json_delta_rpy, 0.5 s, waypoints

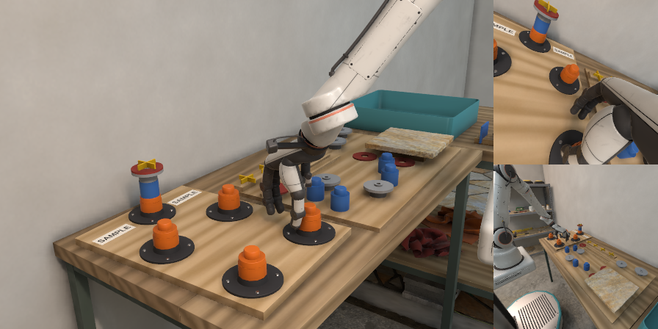R 576 155 881, 0 1 -100, 81 -59 0, 66, tips 19 26 176, 33 113 178, 9 113 178, -14 57 94, -30 55 85. Base. Camera 150 1050 1355, 47 -81 -34, -87 -49 -4

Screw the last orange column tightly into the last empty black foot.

{"arm": {"position": {"x": -50.6, "y": -13.9, "z": 1.2}, "rotation": {"roll": -0.3, "pitch": 0.1, "yaw": -0.3}, "grip": 0.52, "thumb": {"thumb_x": 2.0, "thumb_y": -6.0, "thumb_z": 1.0}, "index": {"index_x": 0.9, "index_y": 0.7, "index_z": 0.3}, "ring": {"ring_x": -0.1, "ring_y": 0.0, "ring_z": -0.6}, "little": {"little_x": 0.4, "little_y": 0.0, "little_z": 0.0}}, "base": {"forward": -0.2, "left": -0.3, "turn_left": 0.0}}
